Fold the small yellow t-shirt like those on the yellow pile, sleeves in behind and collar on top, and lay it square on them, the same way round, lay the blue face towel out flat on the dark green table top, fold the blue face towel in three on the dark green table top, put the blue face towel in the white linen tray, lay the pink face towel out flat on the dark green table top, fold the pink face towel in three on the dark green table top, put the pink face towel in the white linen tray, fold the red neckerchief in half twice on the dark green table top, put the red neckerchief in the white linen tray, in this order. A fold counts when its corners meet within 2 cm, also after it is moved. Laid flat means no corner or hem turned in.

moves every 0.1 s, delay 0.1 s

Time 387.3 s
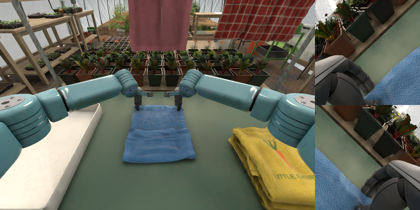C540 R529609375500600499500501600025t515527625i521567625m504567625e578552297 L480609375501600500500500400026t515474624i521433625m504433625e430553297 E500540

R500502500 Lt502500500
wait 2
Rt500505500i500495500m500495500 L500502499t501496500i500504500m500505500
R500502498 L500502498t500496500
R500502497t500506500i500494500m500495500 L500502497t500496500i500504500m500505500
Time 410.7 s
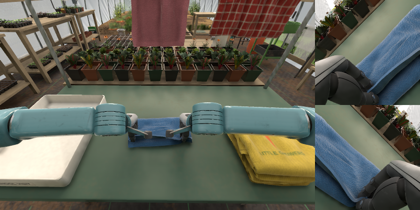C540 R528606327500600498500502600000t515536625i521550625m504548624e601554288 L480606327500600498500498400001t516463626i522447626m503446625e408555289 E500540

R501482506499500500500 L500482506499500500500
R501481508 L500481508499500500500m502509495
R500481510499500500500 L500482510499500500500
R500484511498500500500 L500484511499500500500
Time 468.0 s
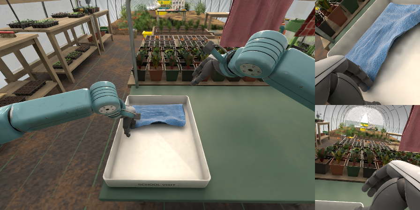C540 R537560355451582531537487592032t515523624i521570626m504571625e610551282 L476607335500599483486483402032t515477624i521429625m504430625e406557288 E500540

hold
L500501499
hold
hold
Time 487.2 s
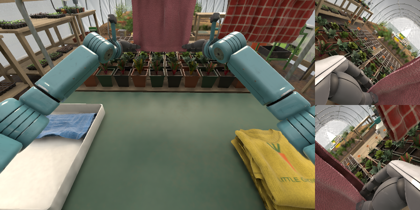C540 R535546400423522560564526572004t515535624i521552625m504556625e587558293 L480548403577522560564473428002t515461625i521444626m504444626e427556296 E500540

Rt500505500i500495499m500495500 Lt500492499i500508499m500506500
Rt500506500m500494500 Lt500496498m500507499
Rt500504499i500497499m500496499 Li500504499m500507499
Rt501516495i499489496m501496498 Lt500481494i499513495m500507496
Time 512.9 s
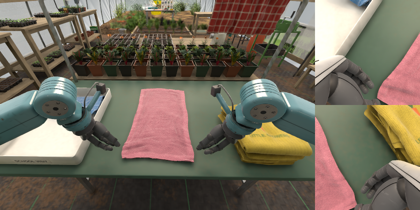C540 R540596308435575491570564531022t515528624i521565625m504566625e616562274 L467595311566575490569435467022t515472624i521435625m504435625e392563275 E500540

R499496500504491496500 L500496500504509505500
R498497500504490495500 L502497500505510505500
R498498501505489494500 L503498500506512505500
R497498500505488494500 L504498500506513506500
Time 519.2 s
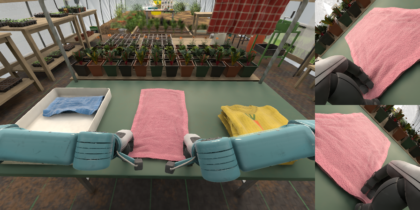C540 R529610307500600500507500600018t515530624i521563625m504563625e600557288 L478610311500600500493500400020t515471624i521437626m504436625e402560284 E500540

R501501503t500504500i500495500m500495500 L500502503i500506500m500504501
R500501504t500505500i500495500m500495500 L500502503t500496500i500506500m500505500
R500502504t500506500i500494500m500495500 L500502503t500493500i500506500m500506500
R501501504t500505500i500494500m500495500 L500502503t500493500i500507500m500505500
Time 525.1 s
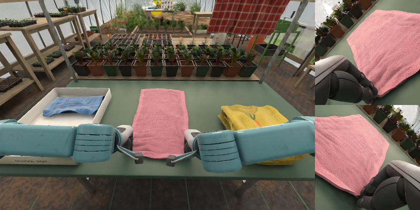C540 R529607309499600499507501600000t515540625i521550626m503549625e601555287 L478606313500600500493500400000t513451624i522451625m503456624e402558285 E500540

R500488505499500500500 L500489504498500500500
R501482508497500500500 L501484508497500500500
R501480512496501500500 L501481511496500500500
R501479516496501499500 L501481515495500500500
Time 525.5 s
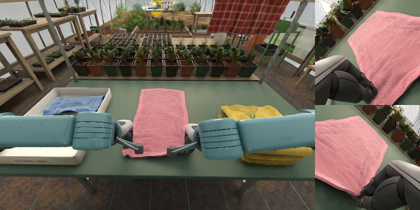C540 R530601311500600497507503600000t515540625i521550626m504549625e602553288 L478601315500600497493497400000t513451624i522451625m503456624e403556286 E500540

R501481518495500499500 L501482518495500500500t502505501i499498500m501494502
R501484518495499500500 L501484520495500500500t501506500i500498501m500493502
R501487518496500501500e499489501 L501487518495500500500e505488505
R501490515497500500500 L501490515497500500500m499495502
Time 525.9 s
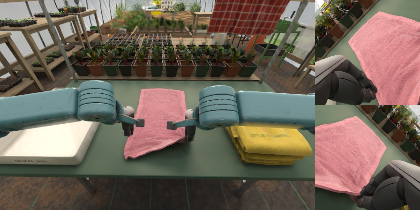C540 R530594319500599490507510599000t515540625i521550626m503549625e601548288 L479594322500599489493489401000t514454623i522447626m504454624e405551288 E500540

R501494510498500500500 L501494511498500500500t500501499i500503499
R500497505 L501497505i500503499
L500499501t500500499i500503499
R500500500500500500500
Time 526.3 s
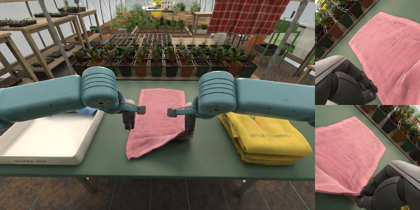C540 R530591322500599487507513599000t516540625i521550626m503549625e601545289 L479591326500599486493486401000t515455622i523448626m503452624e406548289 E500540

hold
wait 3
L500501500m500501500
hold
hold
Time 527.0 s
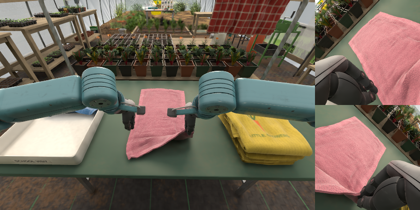C540 R530591322500599487507513599000t516540625i521550626m503549625e601545289 L479592326500599486493486401000t514456622i523449626m503450626e406549289 E500540

hold
L501502496501499500500t501500500i500499500m500499500
L502503491501498500500t501509501i501493501m500491501
L503505487502497500500t501518501i502482502m500484500
L503507484503495501500t500519501i500482501m500484500
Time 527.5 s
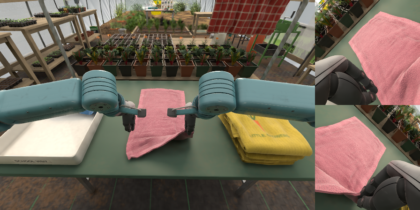C540 R530591322500599487507513599000t516540625i521550626m503549625e601545289 L479592324500599487495487401000t514458623i523447626m503448626e406549289 E500540

L504509483503494501500i499487499m501488499
L504510483503494501500t500506500i498495498
L503511484504494501500
L503512485504494500500
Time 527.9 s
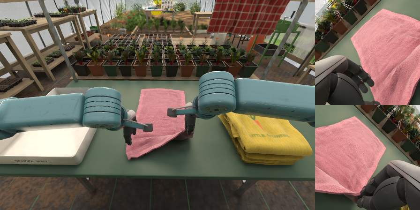C540 R530591322500599487507513599000t516540625i521550626m503549625e601545289 L481596317500600492503492400030t514476624i523430626m504432625e408552290 E500540

L503514487503494500500t501499501i499501500
L502516490502495501500
L502516494502496500500
L501516496502497500500e504507500
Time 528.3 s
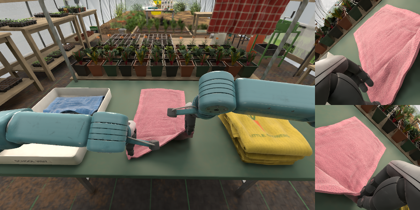C540 R530591322500599487507513599000t516540625i521550626m503549625e601545289 L482602312500600497511497401031t515476624i522430626m504431625e411556290 E500540

L500513498
L500509500
hold
hold
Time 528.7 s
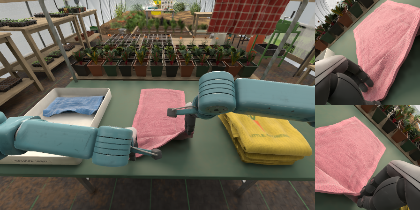C540 R530591322500599487507513599000t516540625i521550626m503549625e601545289 L482607311500600499514499401030t515475624i521431626m504431625e412559290 E500540

L500500500
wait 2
L500502500
L500504500
L500505500
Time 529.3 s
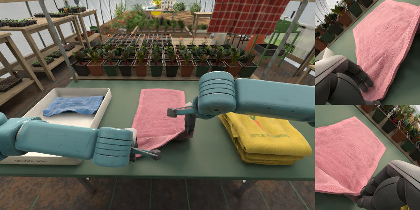C540 R530591322500599487507513599000t516540625i521550626m503549625e601545289 L482608311500600498514498401030t515475624i521431626m504431625e412559290 E500540

L500505500
L500504500
L500503500
L500504500
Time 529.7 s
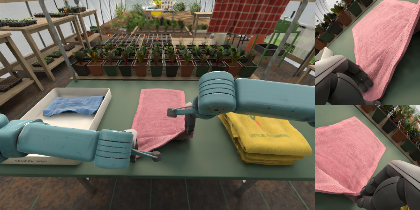C540 R530591322500599487507513599000t516540625i521550626m503549625e601545289 L482610311500600499514499401029t515475624i521431625m504431625e412560290 E500540

hold
L500503499499500500500
Lm500499501
R500500501
hold
Li499499500
R500500500 Lm501499501
hold
Li500499500m501498501
Lm500498501
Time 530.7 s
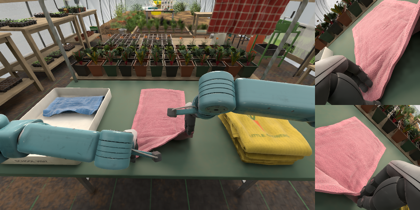C540 R530591322500599487507513599000t516540625i521550626m503549625e601545289 L482610311500600499514499401029t515476624i521431625m505431625e412561290 E500540

hold
Lt500497500i500501501m500502501
L499503501t500495500i500504500m500505500
L499503502t500495500
L499503502t500495500i500505500m500505500
L500503501t500496500i500504500m500505500
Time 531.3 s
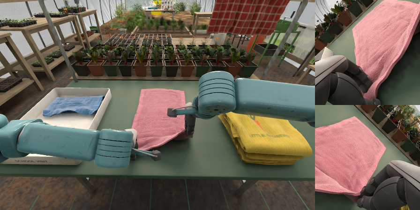C540 R530591322500599487507513599000t516540625i521550626m503549625e601545289 L482610312500600499514499401021t516471624i521434625m505435625e412561290 E500540

L500503501t500496500i500504500
L499503502t499496500i500505500m500505500
L499503502t499495500m500504500
L499503502t500495500i500505500m500504500
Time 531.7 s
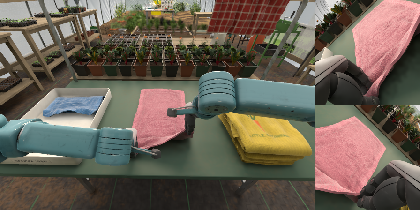C540 R530591322500599487507513599000t516540625i521550626m503549625e601545289 L482610313500600499514499401011t515466625i521440625m505441625e412560290 E500540

L499503502t500495500i500505500m500504500
Lt500495500i500505500m500504501
L500504500t500494500i500505500m499504501
L500504500t500492499i500506499m500505500
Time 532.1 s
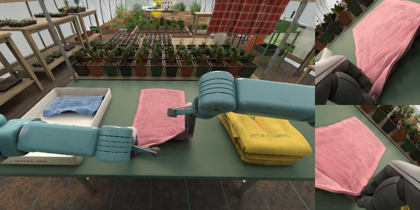C540 R530591322500599487507513599000t516540625i521550626m503549625e601545289 L482610314500600499514499401004t515463625i521444626m505445625e411560290 E500540

Lt500496499i500507499m500506500
L500503499t500494498i500503499m500501499
Lt502481494i499510496m500505497
Lt503469487i498517492m500508495
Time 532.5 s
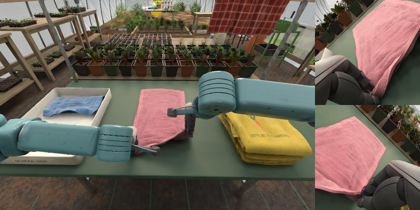C540 R530591322500599487507513599000t516540625i521550626m503549625e601545289 L482610315500600499514499401002t515464626i521446626m504448626e412560290 E500540

Lt505461482i498523489m501512494
hold
Lt506463482
hold
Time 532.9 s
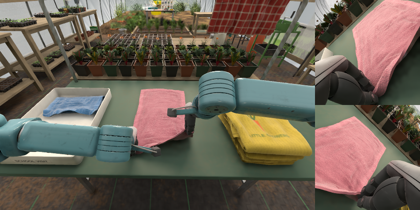C540 R530591322500599487507513599000t516540625i521550626m503549625e601545289 L482610314500600499514499401000t515462626i521446626m505447626e412560290 E500540

hold
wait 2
L499496501499502500500
L498490503497504500500
L498483507496506500500
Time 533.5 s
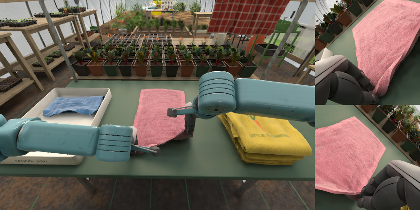C540 R530591322500599487507513599000t516540625i521550626m503549625e601545289 L481609314500600498513498401000t516462626i521446626m506447626e411560290 E500540

L498478510496507500500
L497477512496508499500
L497477515495508499500
L498479516496507499500
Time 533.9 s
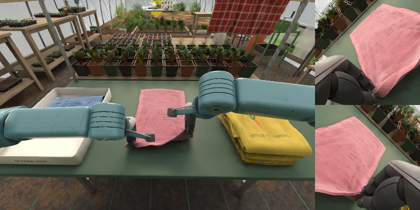C540 R530591322500599487507513599000t516540625i521550626m503549625e601545289 L480601318500600492503492400000t516462626i521446626m506448626e408554289 E500540

L499483516496506499500
L499488513497504499500
L499492510498503499500
L500496505
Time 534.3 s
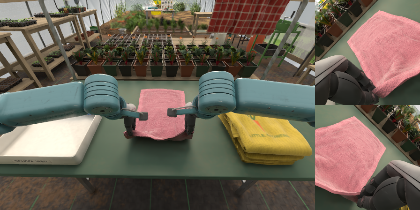C540 R530591322500599487507513599000t516540625i521550626m503549625e601545289 L480593324500599486494486401000t516462626i521446626m506448626e407550289 E500540

hold
hold
hold
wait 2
B504500500
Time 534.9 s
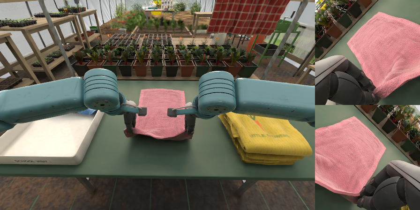C540 R530591322500599487507513599000t516540625i521550626m503549625e601545289 L480592326500599486493486401000t516462626i521446626m506448626e407550289 E500540

B516499500
B532498500
L500502503 B544497500
B549496500
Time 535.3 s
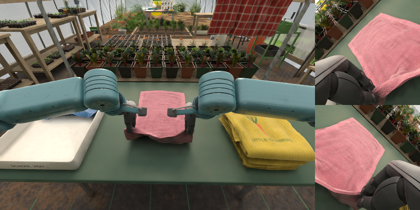C540 R530591323500599487507513599000t516540625i521550626m503549625e601545290 L480592326500599486493486401000t516462626i521446626m506448626e407550290 E500540

B545496500
B535498500
B519499500
hold
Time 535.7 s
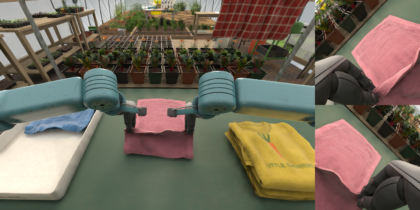C540 R530592322500599487507513599000t516540625i521550626m503549625e600545288 L480592325500599485493485401000t516462626i521446626m506448626e407549289 E500540

hold
hold
hold
hold
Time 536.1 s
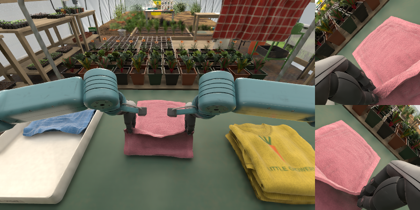C540 R530591323500599487507513599000t516540625i521550626m503549625e601545289 L480592326500599486493486401000t516462626i521446626m506448626e407550290 E500540

hold
hold
hold
hold
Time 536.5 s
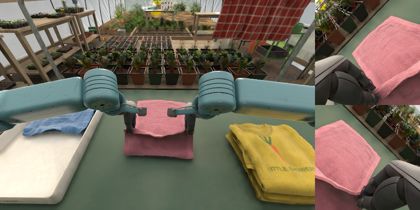C540 R530591322500599487507513599000t516540625i521550626m503549625e601545289 L480592325500599486493486401000t516462626i521446626m506448626e407550289 E500540

hold
hold
hold
hold
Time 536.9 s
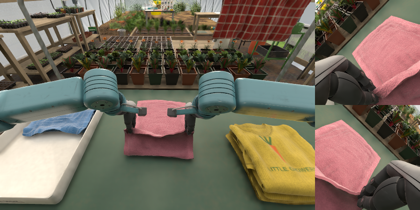C540 R530591322500599487507513599000t516540625i521550626m503549625e601545289 L480592325500599486493486401000t516462626i521446626m506448626e407550289 E500540

hold
R500502505498500500500 L500501505498500500500
R501504511496500500500 L501502510496500500500
R502507516493500500500 L501505516494500500500
R502509518491500500500 L501508519492500500500
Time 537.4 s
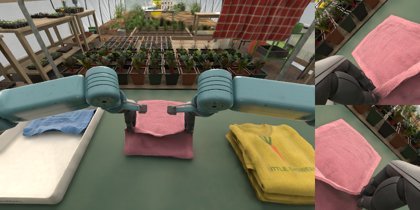C540 R530592325500599484507516598000t516540625i521550626m503549625e600546289 L480593327500598483493483402000t516462626i521446626m506448626e408550290 E500540

R501512519491500500500 L501510519492500500500
R501514519492500500500 L501512518492500500500
R501515517492500500500 L501515517492500500500
R501516515492500500500 L501517515492500500500
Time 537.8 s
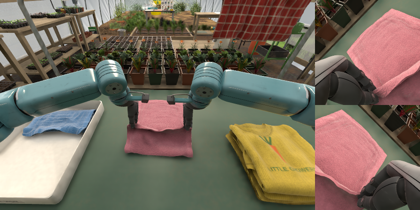C540 R531597332500596471507529595000t516541625i521550626m504549625e596548291 L480597335500596471493471405000t516462626i522446626m506448626e413551292 E500540

R501516513493500500500 L501517513493500500500
R501515511494500500500 L501515511494500500500
R501513508496500500500 L500512508496500500500
R500509505497500500500 L500509505497500500500
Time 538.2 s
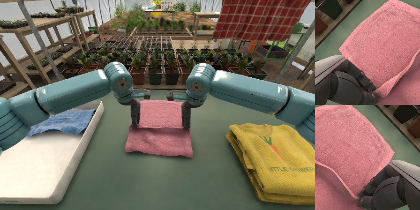C540 R532604337500592460507540592000t516541625i521550626m504549625e591551293 L481603340500592460493461408000t516462626i522446626m506448626e419554294 E500540

R500505502 L500505502
hold
hold
hold
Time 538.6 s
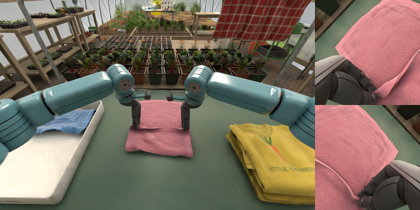C540 R532606339500591458507542590000t516541625i521550626m504549625e590552294 L481606342500591458493458409000t516462626i522446626m506448626e421555295 E500540

hold
R500500502
R501500504 L500501500
R500500505 L500501500499500500500
R500500505
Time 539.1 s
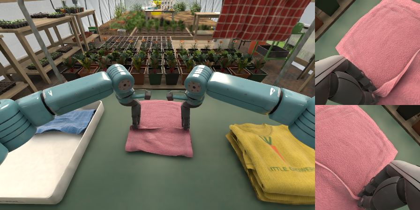C540 R532606340500591458507542590000t516541625i521550626m504549625e589552294 L481606342500591458493458409000t516462626i522446626m506448626e421555294 E500540

hold
R500500501 L500500500
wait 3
R500501501499500500500t503529486i497480491m501493496 L500500500500501500500t503467484i498520490m499509494
R500501503500500500500t501513494i499494497m501502499 L500501500501501500500t501483492i499508495m499500497
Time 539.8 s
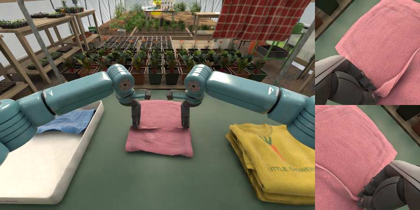C540 R532606341500591458507542591000t516541625i521550626m504549625e589552294 L481606342500590457493458410000t516462626i522446626m506448626e421555295 E500540

R500501503505501500500t500495499i499506499m501512500 L500501501505500500500t500503498i500494499m499490500
R501500501510501500500t499488500i499515500m501512500 L500500501510500500500t500510499i500489500m500488500
R501500501512500500500t500487500i500517499m500515501e513497495 L500499501513500500500t500512500i500488500m500488501
R501500502513500500500m500509501 L500500501513500500500i500492500m500494500
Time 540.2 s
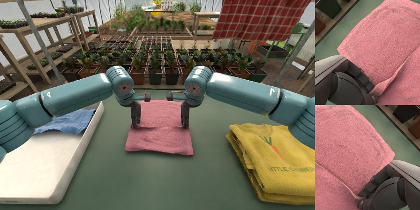C540 R532607342500593464508536593005t515536624i521555625m504558624e590552293 L481607342500593464492465407009t515464624i521441625m504440625e419555294 E500540

R500500503514500500500t500496500i500504500m500504500 L500501503514500500500t500504500i500498500m500498500e489499496
R500501504514500500500t501500500 L501501504514500500500t500501500m500501500
R500500505513500500500t500501500m500499500 L501499506513500500500t500499500
R501499506512500500500i500499500 L501499507511500500500
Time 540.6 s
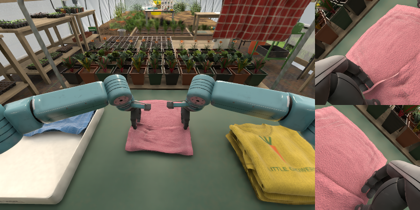C540 R532607344500599484508516598024t515527624i521566625m504566625e595552291 L481607344500599484492484402024t515473624i521434625m504434625e414555292 E500540

R501499508510500500500 L501500508510500500500
R501500509507500500500 L501500508508500500500
R501500510504500500500 L501500509
R501500510 L501500511
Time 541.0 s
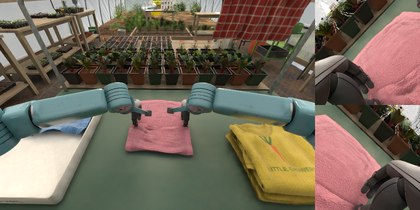C540 R532607348500600498508502600022t515528624i521566625m504565625e596553290 L481607348500600499492499400022t515472624i521434625m504435625e413557291 E500540

R501500511 L501500511
R501501511 L500500510
R500500510 L500499510
R500498510 L501498511
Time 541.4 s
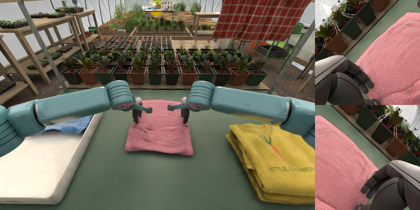C540 R533607352500600500508500600022t515528624i521566625m504565625e595554291 L482607352500600500492500400022t515472624i521434625m504435625e415557292 E500540

R501494511 L501494512
R501490512 L501490512
R501485513 L501485513
R501483514e495488504 L501483513
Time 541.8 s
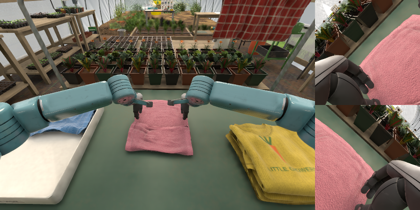C540 R533604357500600499508501600022t515528624i521566625m504565625e593553292 L482604357500600500492500400022t515472624i521434625m504435625e418556293 E500540

R501485512 L501484512
R501487510 L501488509e505491503
R500492506 L500493506e503493501
L500498502
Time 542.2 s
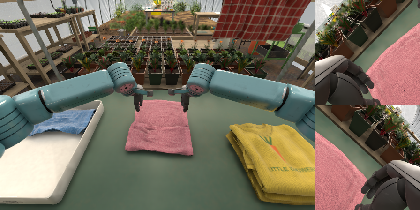C540 R534598362500600500508500600022t515528624i521566625m504565625e591548293 L482598362500600500492500400022t515472624i521434625m504435625e421552295 E500540

hold
hold
hold
hold
